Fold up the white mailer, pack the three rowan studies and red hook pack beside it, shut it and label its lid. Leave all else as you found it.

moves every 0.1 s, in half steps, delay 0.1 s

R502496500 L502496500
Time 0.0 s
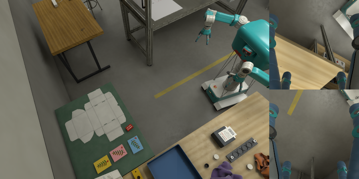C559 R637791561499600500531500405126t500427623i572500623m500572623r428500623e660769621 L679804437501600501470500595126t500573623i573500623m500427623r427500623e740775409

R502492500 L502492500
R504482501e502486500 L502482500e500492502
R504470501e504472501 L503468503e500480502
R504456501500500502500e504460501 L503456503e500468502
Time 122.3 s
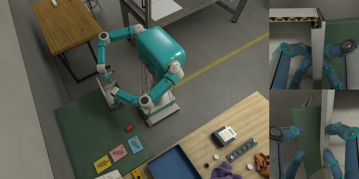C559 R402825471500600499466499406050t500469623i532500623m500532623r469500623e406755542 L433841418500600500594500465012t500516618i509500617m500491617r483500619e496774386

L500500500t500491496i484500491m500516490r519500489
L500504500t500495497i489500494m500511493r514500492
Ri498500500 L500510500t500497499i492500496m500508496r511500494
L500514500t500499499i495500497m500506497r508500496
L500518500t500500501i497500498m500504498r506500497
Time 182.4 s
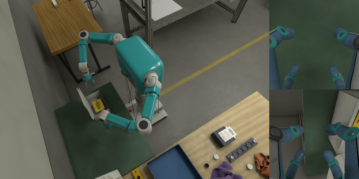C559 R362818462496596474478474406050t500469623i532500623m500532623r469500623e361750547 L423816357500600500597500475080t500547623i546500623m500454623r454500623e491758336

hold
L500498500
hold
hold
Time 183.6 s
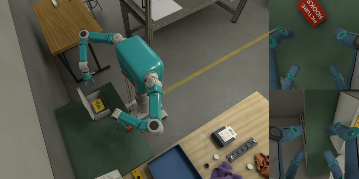C559 R362819463496596474477474406050t500469623i532500623m500532623r469500623e362750547 L449825362500600500565500424080t500547623i546500623m500454623r454500623e515756334

L547512509500530500500
L516502504
hold
hold
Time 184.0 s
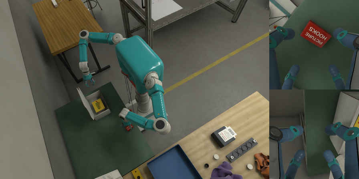C559 R362819463496596474477474406050t500469623i532500623m500532623r469500623e362750547 L457828364500600500550500413080t500547623i546500623m500454623r454500623e519755334

hold
hold
L503526497500488500500
L503552495502476500500
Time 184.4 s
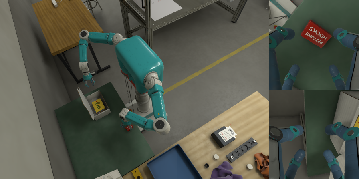C559 R362819463496596474477474406050t500469623i532500623m500532623r469500623e362750547 L457828364500600500551500414080t500547623i546500623m500454623r454500623e519756334

L505558495502476500500
L505550497500484500500
L502542499500492500500
L502532500
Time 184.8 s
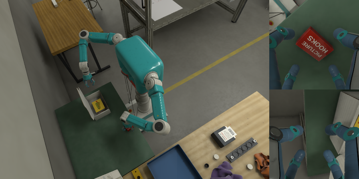C559 R362819463496596474477474406050t500469623i532500623m500532623r469500623e362750547 L457841363500600501563500422080t500547623i546500623m500454623r454500623e519763335

L502518500
hold
hold
hold
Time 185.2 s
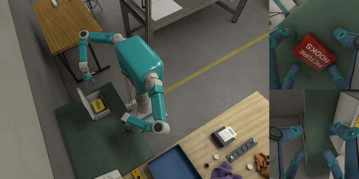C559 R362819463496596474477474406050t500469623i532500623m500532623r469500623e362750547 L458844363500600501563500423080t500547623i546500623m500454623r454500623e518764335

Lt500486500m500509500
Lt500487501m500505502
Lt500487501
Lt500488500m500505502
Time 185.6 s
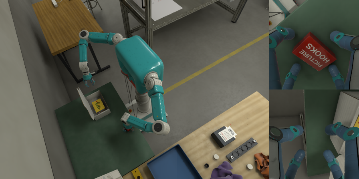C559 R362819463496596474477474406050t500469623i532500623m500532623r469500623e362750547 L458844363500600501563500423064t500536624i546500623m500458624r454500623e518764335

Lt500489500m500505502
Lt500491499m500505501
Lm500506501
Lm500507500
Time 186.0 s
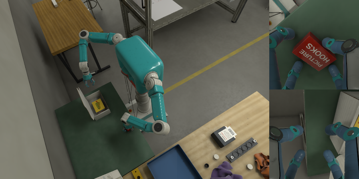C559 R362819463496596474477474406050t500469623i532500623m500532623r469500623e362750547 L457844363500600501563500423048t500524623i546500623m500463626r454500623e518764335

Lm500508500
Lm500508500
Lm500508499
Lm500508499
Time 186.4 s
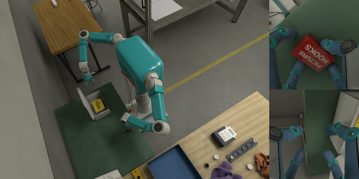C559 R362819463496596474477474406050t500469623i532500623m500532623r469500623e362750547 L457844363500600501563500423039t500523623i546500623m500471626r454500623e518764335

L500494500m500509499
L500482500
L502464500m500509499
L502438500t500496499m500509498
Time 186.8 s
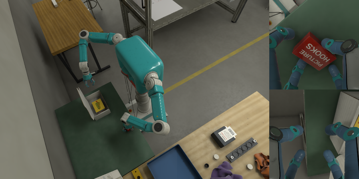C559 R362819463496596474477474406050t500469623i532500623m500532623r469500623e362750547 L457842362500600501563501423037t500525624i546500623m500475627r454500623e519762335

L502424500t500494499m500508498
L502448500t500492498
hold
L500496500
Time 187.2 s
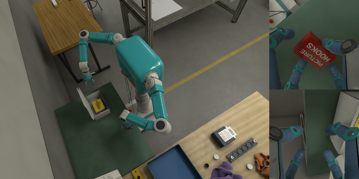C559 R362819463496596474477474406050t500469623i532500623m500532623r469500623e362750547 L458830363500600501563501423036t500524624i546500623m500475627r454500623e521756335

hold
hold
hold
L474488496500468500500e474500498
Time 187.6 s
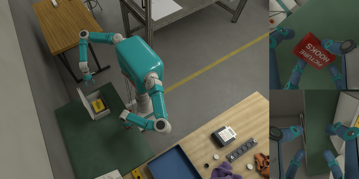C559 R362819463496596474477474406050t500469623i532500623m500532623r469500623e362750547 L457830363500600501563501423036t500524624i546500623m500474627r454500623e521756335

L446478493500438500500
L436472493500430500500
L438472491500430500500
L438472491500428500500
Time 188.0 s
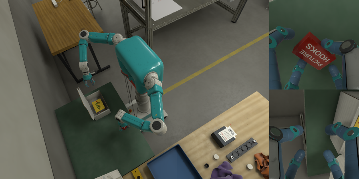C559 R362819463496596474477474406050t500469623i532500623m500532623r469500623e362750547 L446826361500600501590500456036t500524624i546500623m500474627r454500623e510758334

L436472491500428500500
L436472491498428501500
L436474493498428501500
L433474506500430500500
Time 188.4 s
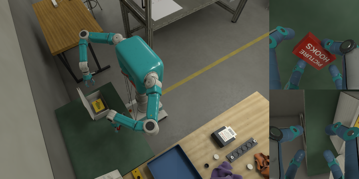C559 R362819463496596474477474406050t500469623i532500623m500532623r469500623e362750547 L432821359500600500600500509036t500524624i546500623m500474627r454500623e498761335

L426476523500436500500
L426482552500456502500
L430490576500476502500e414508531
L439496590500490502500e415508537
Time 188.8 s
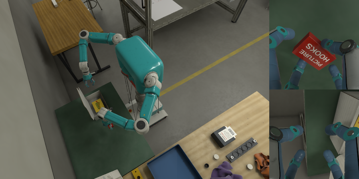C559 R362819463496596474477474406050t500469623i532500623m500532623r469500623e362750547 L416817366500600500588500547036t500524624i546500623m500474627r454500623e480763340

L442498595e415510543
L444498595
L442498595
L444498595
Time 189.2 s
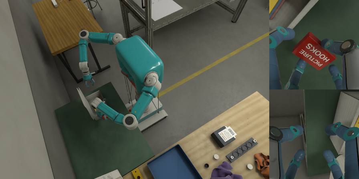C559 R362819463496596474477474406050t500469623i532500623m500532623r469500623e362750547 L403817386500600500587500549036t500524624i546500623m500474627r454500623e462765351

L443498597
L444498595
L445502591
L452522571
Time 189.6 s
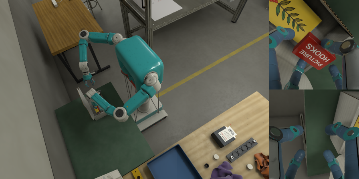C559 R362819463496596474477474406050t500469623i532500623m500532623r469500623e362750547 L390818407500600500587500549036t500524624i546500623m500474627r454500623e446766367

L460542544
L473558518
L487566503e495526519
L497560497
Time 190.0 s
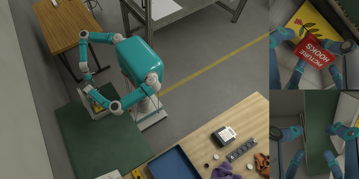C559 R362819463496596474477474406050t500469623i532500623m500532623r469500623e362750547 L382828415500600500587500549036t500524624i546500623m500474627r454500623e442771376

L500546500
L502524500
hold
hold
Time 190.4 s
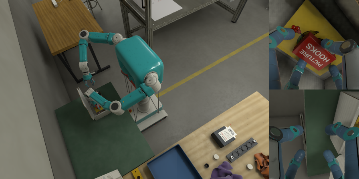C559 R362819463496596474477474406050t500469623i532500623m500532623r469500623e362750547 L381837415500600500587500549036t500524624i546500623m500474627r454500623e442774377

hold
hold
Lt500511500i508500500m500492500r491500500
Lt500509498i512500499r489500499
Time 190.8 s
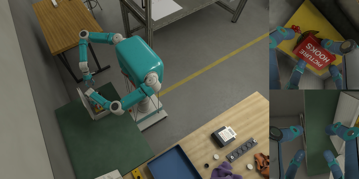C559 R362819463496596474477474406050t500469623i532500623m500532623r469500623e362750547 L381837415499600500587500549036t500524624i547500623m500474627r453500623e442774377

Lt500507497i512500499r488500499
Lt500511499i512500498m500495499r488500498
Lt500510501i512500498m500495499r488500498
Lt500508501i510500498m500495498r490500498
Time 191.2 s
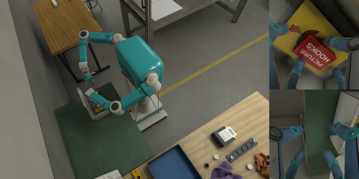C559 R362819463496596474477474406050t500469623i532500623m500532623r469500623e362750547 L381837415499600500587500549055t500535622i560500622m500467627r440500622e442774377

Lt500502501i508500499r492500499
Li506500499m500495498r494500499
Li505500499m500496498r495500499
Li505500499m500498498r495500499
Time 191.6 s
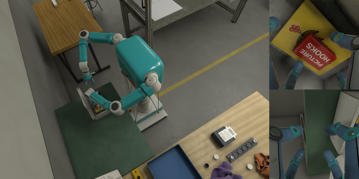C559 R362819463496596474477474406050t500469623i532500623m500532623r469500623e362750547 L381837415499600500587500549065t500540623i570500620m500462625r430500620e442774377

Li505500499r495500499
hold
R502496500500498500500t500503500i495500500m500496500r503500500 L502492500t500496500i487500504m500505500r513500504
R500486498500484502500t500504500m500495500r504500500 L502462500t500489500i479500504m500512500r521500504
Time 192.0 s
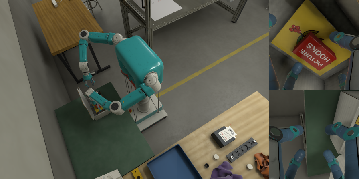C559 R362819463496596474478474406050t500469623i532500623m500532623r469500623e362750547 L381837415499600500587500549066t500540623i575500619m500461623r425500619e442774377

R499474494501470502500t500504500i494500500m500495500 L502426500t500502500m500512500
R500470492501464502500t500504501m500495500r504500501 L515408499500508500500t500501500i485500501m500511500r515500501
R500470490501464502500t500502500i496500499m500496499r503500500 L528410495500520502500t500495500i488500500m500506500r512500500
R498470489501464504500t500510497i485500494m500485495r514500495 L533434475499540504500t500488500i488500500r512500500
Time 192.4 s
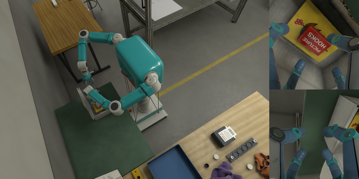C559 R362814461500597474499474403040t500474623i526500623m500527623r473500623e361748546 L383821415499600501589501545052t500538624i553500623m500473623r447500623e443766372

R500470490501462504500t500503499i495500499m500496499r504500499 L533460457501558506500i488500500r512500500
R500472490503462503500t500500501i502500501m500501501r500500501 L531472448502566507500i488500500r512500500
R498470489503464503500t500496502 L531474448502566509500i488500500r512500500
R498470489501464502500 L531474448502566509500i488500500r512500500e548482446
